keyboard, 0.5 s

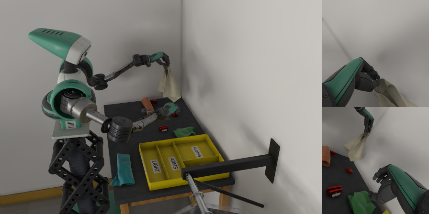R 40 889 1586, 26 82 51, 39 -58 72, 36, tips 15 21 124, 21 72 126, 4 72 125, -13 73 122, -28 75 109. L 30 700 1956, 65 68 34, -60 74 -31, 0, tips 13 -36 125, 20 -50 125, 4 -51 125, -12 -47 122, -27 -49 109. Base. Camera 1069, -1 47 88, 100 3 0

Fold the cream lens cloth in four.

L> d3 r23 s50 i1 e14 l3
